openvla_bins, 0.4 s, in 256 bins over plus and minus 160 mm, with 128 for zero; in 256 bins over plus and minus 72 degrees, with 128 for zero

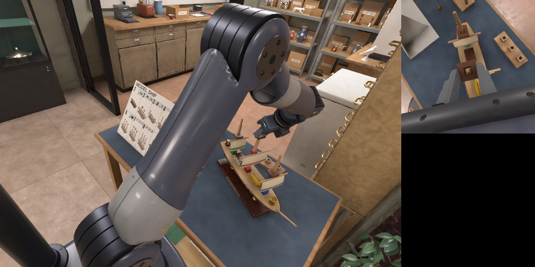R 217 -1 751, -25 35 90, 92 -21 34, 31. Base. Camera 1506, 8 -78 -62

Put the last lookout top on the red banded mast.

127 137 135 128 128 128 0 128 128 128
